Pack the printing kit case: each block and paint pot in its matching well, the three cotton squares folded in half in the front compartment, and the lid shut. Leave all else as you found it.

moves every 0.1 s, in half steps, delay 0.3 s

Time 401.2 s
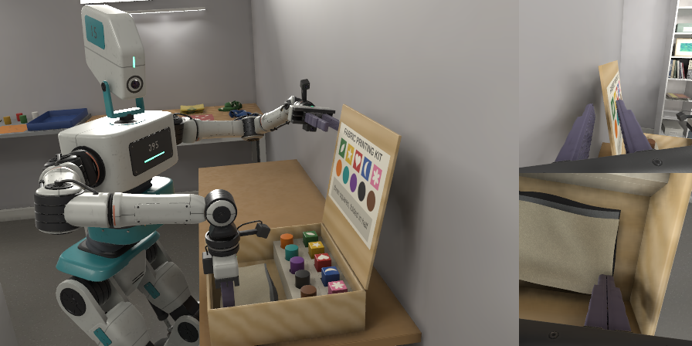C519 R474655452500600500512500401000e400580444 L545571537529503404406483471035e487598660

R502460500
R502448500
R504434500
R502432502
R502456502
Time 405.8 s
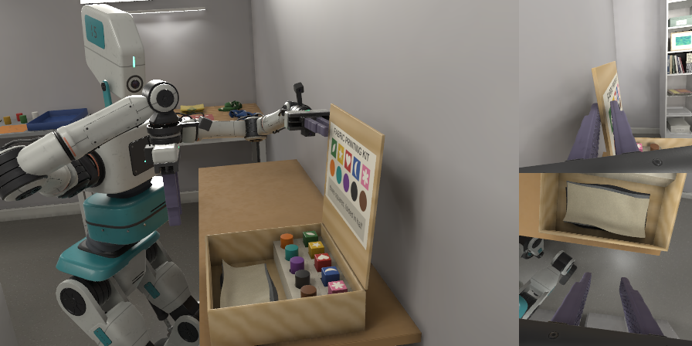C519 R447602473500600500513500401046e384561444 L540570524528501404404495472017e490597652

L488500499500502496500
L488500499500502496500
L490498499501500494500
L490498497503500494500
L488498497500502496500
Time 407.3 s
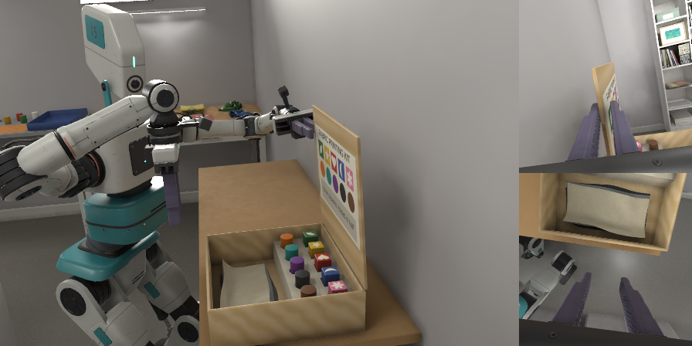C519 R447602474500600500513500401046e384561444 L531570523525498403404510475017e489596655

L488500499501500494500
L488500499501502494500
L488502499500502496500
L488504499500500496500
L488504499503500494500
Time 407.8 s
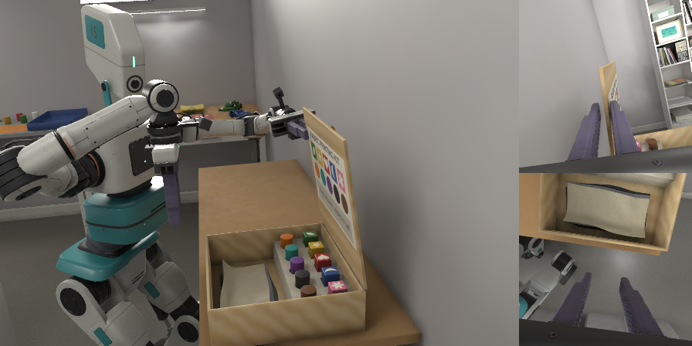C519 R447602473500600500513500401046e384561444 L528570523524498403404514476017e489596656

L490502497
L490502497500502496500
L488502499501502494500
L488502499501500494500e500492504
L488502499500500496500e500492502
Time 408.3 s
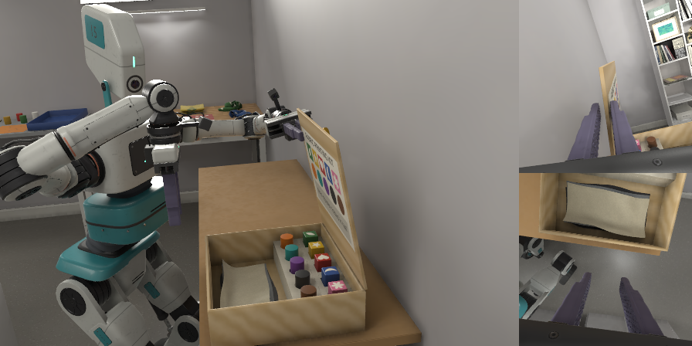C519 R447602473500600500513500401046e384561444 L524571522523498403405519477017e489596656

L490502499500500496500e500500500
L492502499500500496500e500500498
Le500500498
hold
hold
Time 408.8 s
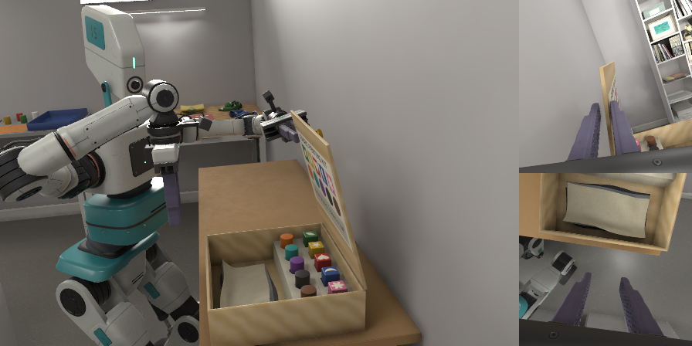C519 R447602474500600500513500401046e384562444 L521572522523497403406523477017e489596657

hold
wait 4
L492504499500502496500
L482506498503502490500
L474508497503502486500
L470510497501502486500
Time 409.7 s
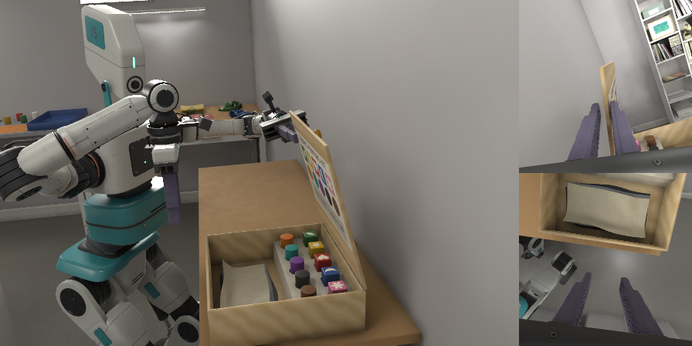C519 R447602473500600500513500401046e384562444 L520572522522497403406525478017e488596658

L468512497501502486500
L464512494504502484500
L464514494504504482500
L466514495504504484500
L468516497504502484500
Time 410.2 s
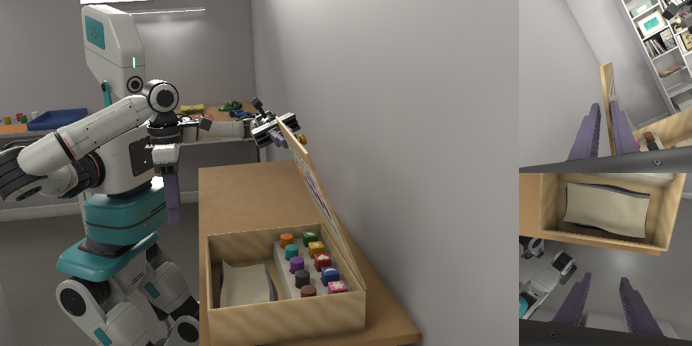C519 R447602473500600500513500401046e384562444 L513575521520497402409537480017e488599658

L466518497504502484500
L468518495504502484500
L470518495504502484500
L468520495504504484500
L470522497504504484500
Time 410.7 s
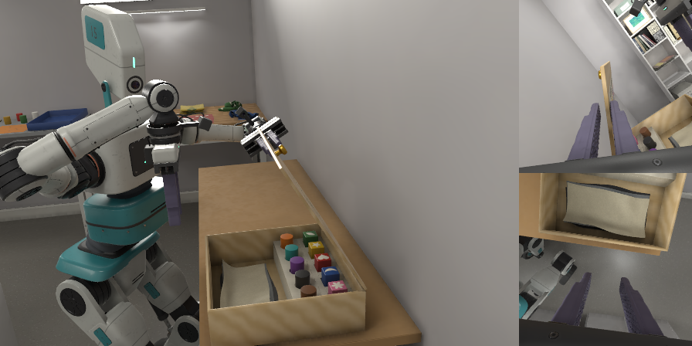C519 R447602473500600500513500401046e384562444 L504579520518497402416551484017e487603658

L470522497504502484500
L472522495504502484500
L472524495504502484500
L472526497504502484500
L474526497504502484500
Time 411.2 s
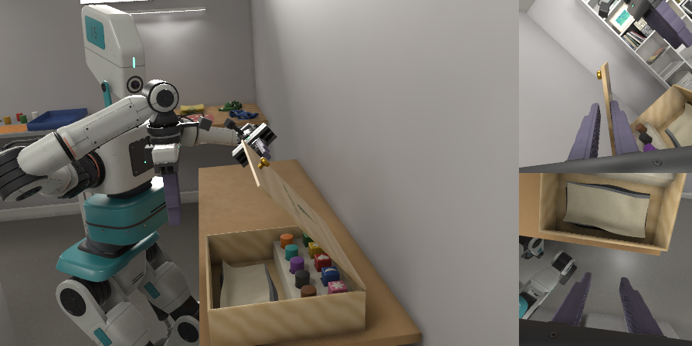C519 R447602474500600500513500401046e384562444 L495585519515498401424564487017e486608657

L474526497504502484500
L476528496504502484500
L476528496504502484500e492522495
L476528498506502484500e488530495
L478528498506502484500e486534495
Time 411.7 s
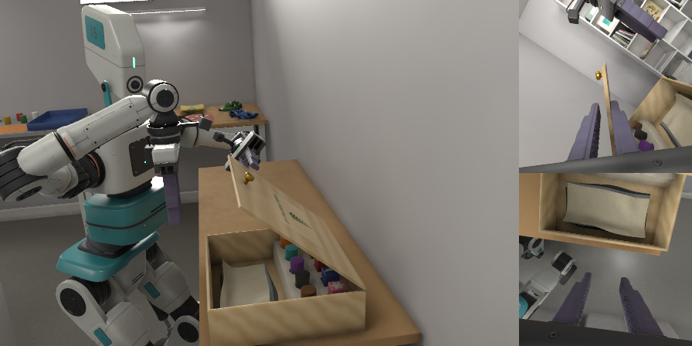C519 R447602474500600500513500401046e384562444 L487593518513500401436577491017e484614657

L478530498503502486500e486534495
L480530498503502486500e484534494
L480532498504502484500e482532494
L482532498504502484500e482530496
L482532498506502484500e482530496
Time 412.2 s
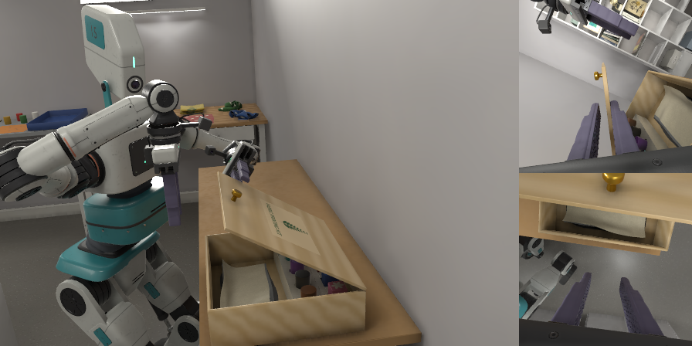C519 R447602473500600500513500401046e384562444 L481601517511502401448585496017e481623655

L484532498506502484500e480530496
L484532498504500484500e480530496
L486532499504500484500e480528498
L490526499503502488500e482522498
L494518499503502492500e488514499
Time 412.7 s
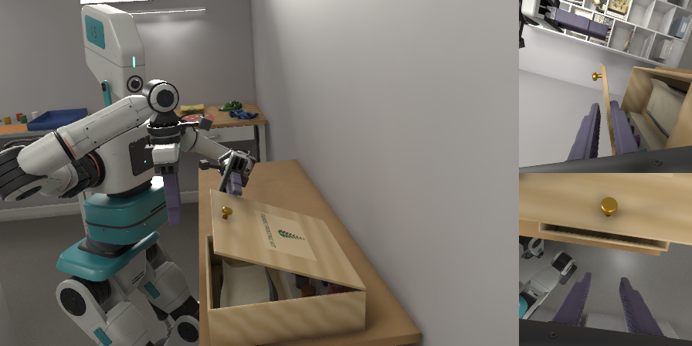C519 R447602473500600500513500401046e384561444 L477610516511505401461592500017e476630654

L496510500e494508499
Le498502500
L500500500500500500500
hold
R502500500
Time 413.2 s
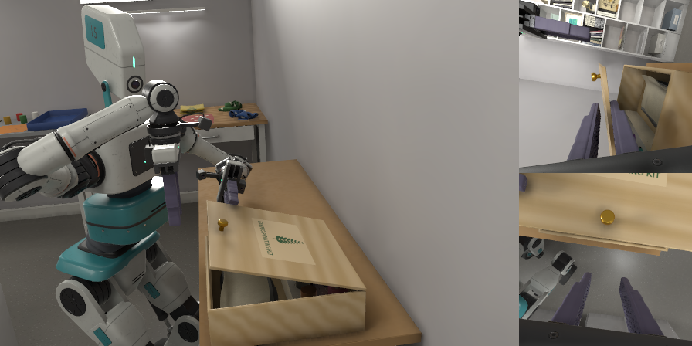C519 R447602473500600500513500401046e384562444 L475615516510506401468595502017e472636654

R512500503500500502500
R523500506500500504500
R533500509500500504500e531478515
R541500510500500504500e534468522
R545500511500500504500e542474524
R547502511499500506500
R547502513499500506500 L500498500
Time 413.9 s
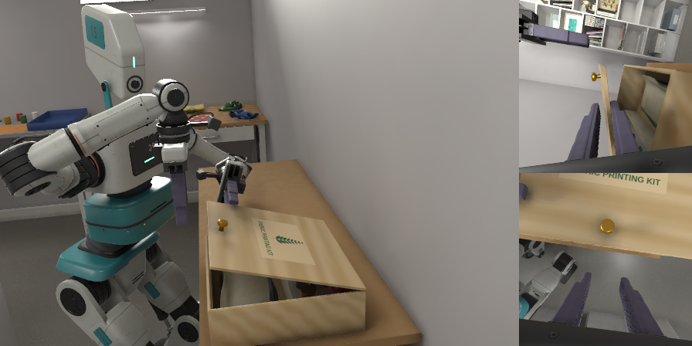C519 R453602475497600500513500401046e391557447 L475615516510506401469595503017e472636654

R547502513497500506500e549480531
R545502513497500506500e547474537
R545502513499500508500e550480539
R535506510499500510500e548486539
R523514506497500512500e539488534
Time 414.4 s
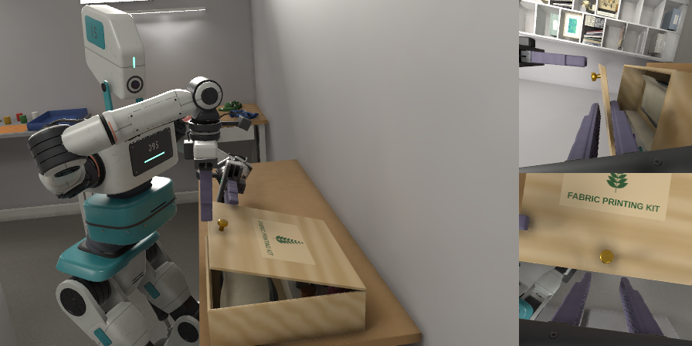C519 R465602478491600499513500401046e402553453 L475615516510506401469595503017e472636654

R510526503e519498514
R498538500500500502500e501510494
R492536497
R494526499
R496514500
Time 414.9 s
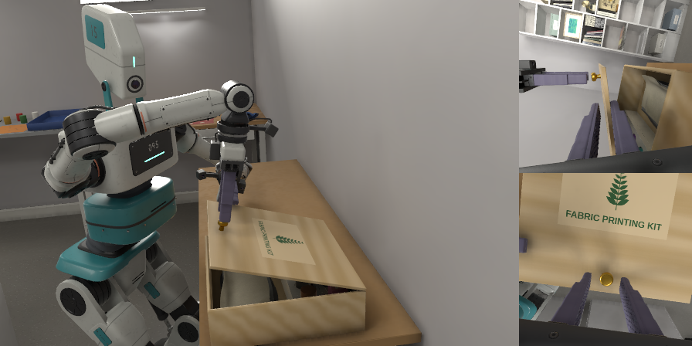C519 R473605480482598497513500401046e413550462 L475615516510506401469595502017e472636654

R498504500
hold
hold
R500500500500500500487
hold
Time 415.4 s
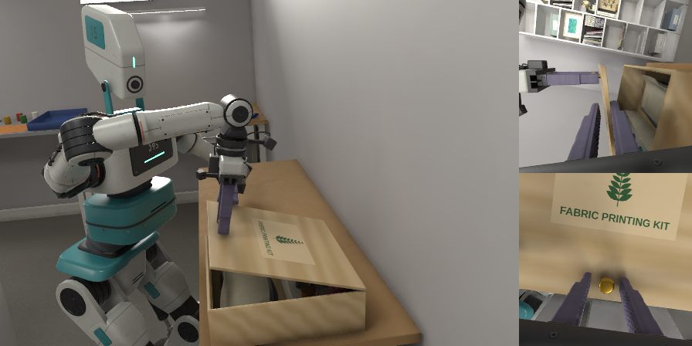C519 R472612480482598498513500401046e412552460 L475615516510506401469595503017e472636654

R500500498
hold
hold
hold
R500500500500500500467
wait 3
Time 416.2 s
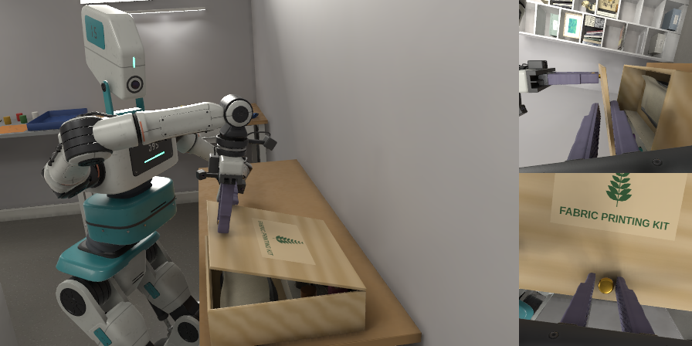C519 R472612480482598498512500401025e412552460 L475615516510506401469595503017e472636654

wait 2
L497502512500500500504
L495504528e481504528
L496502544e477496544
L495498552500500500529
L500494556
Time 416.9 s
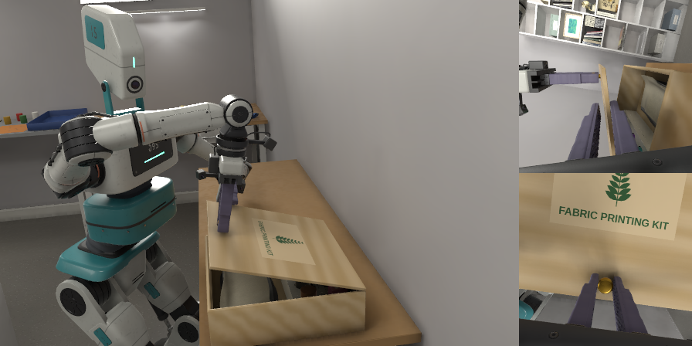C519 R472612480482598498512500401023e412552460 L474615519510506401469595503022e471636657

L506488557500500500540
L521484550500500500538
L536480542500500500540
L543478532500500500525
L544478525500500500519
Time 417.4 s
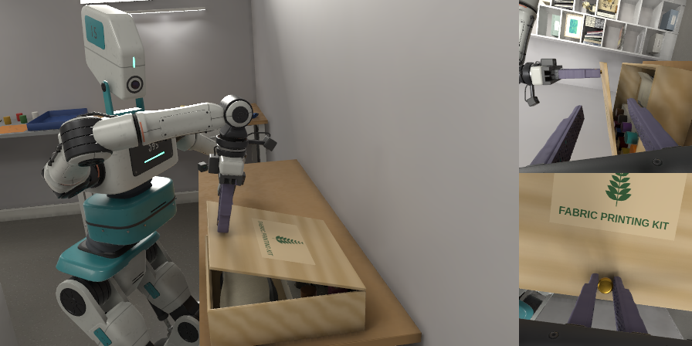C519 R472612480482598498512500401023e412552460 L476613534510506401469595503089e467625674

L538480518
L529486513
L516494506
hold
L500500500
